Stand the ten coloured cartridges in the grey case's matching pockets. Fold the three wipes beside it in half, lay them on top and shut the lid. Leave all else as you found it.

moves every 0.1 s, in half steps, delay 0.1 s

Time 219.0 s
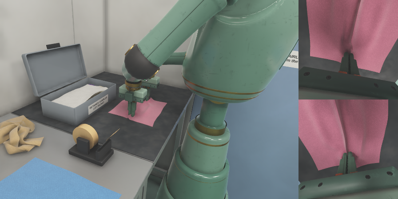C525 R507613487499600499406500535002e578550505 L492614446500600500594500465002e501534379

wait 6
R505498503 L500498497
R505490503502500499500 L500488497
R501478502 L500474500501500502500
R500468500501502502500 L500466500
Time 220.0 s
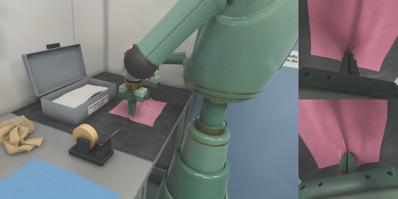C525 R508611488500600500406500535002e578550505 L492612446500600500594500465002e500534378

R499460498502502503500 L499460498500500503500
R499456498502500503500 L499454498500500503500
R499454498 L499452498501500504500
R499452498501500502500 L497454500
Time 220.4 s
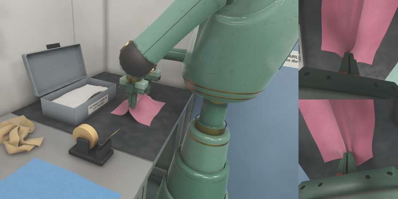C525 R508602488497600501406497535002e579550504 L491603445497600501594503465002e498532375

R496452498502500503500 L497454500501500502500
R496454498502500503500 L496452498501500504500
R495454497502502506500 L493452498502502506500
R495454497503502508500 L493454498502502506500
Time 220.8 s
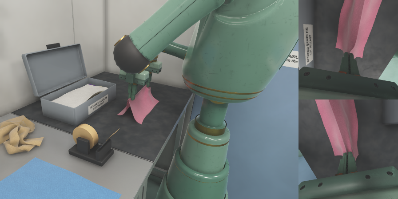C525 R507592487495600502407494535002e579551501 L491592445494600502593506465002e494529373

R493454495503502508500 L490454497503500508500
R492454496502502506500 L490454497503500508500
R493458498504500505500 L493458498502502506500
R494466499504500505500 L493466498499502506500
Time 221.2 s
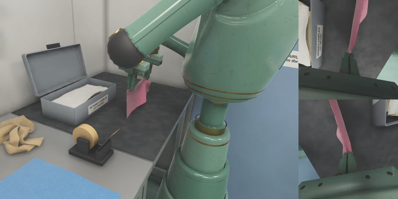C525 R505583487490599504408489536002e579551497 L489583445489599505593512465002e491526370

R496474498501502504500 L494476499501500504500
R499482498501502504500 L497482500
R499490498 L500490500
L500496500498502501500
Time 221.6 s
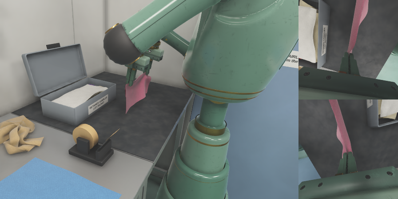C525 R505576486486599506408485537002e578551493 L488577445486599506592515464002e489523370

hold
L500500500500500500500
hold
hold
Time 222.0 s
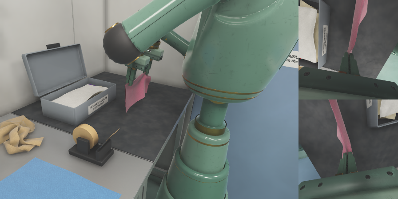C525 R504576486486599506408485537002e577551493 L487577445486599505592515464002e489523370

hold
hold
hold
hold
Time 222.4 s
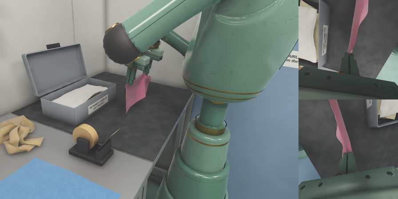C525 R504576486486599506408485537002e577551493 L487577445486599505592515464002e489523370

hold
hold
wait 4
R507502499 L507502499
R513504500500500497500 L513504500499500498500
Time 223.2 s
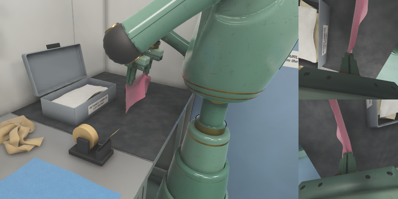C525 R504576486486599506408485537002e577551493 L487577445486599505592515464002e489523370

R519506498 L520506499
R523508497498498497500 L526508500499500496500
R527510499498498497500 L528512500499500496500
R530512499499500496500 L531514501499500496500
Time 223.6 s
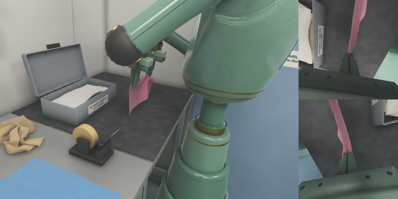C525 R509578486488599505408487536002e581552493 L492579445488599505592513464002e490524370

R527520502498500494500 L527520502498500494500
R521526504498500494500 L521526504498500494500
R511530507498500494500 L512530506498500494500
R501532507498500497500 L501530507499500496500
